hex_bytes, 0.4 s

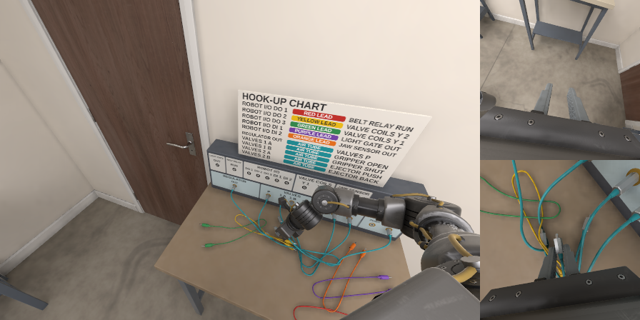R 164 729 416, -24 94 26, 72 0 70, 15. L -625 584 -255, -63 73 25, 37 0 93, 30. Base. Head -21 40. Camera 1626, 0 64 77, 100 0 0

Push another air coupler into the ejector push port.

69AA0649B6C9898AD6FFF800800800800800800BA8800800800800800
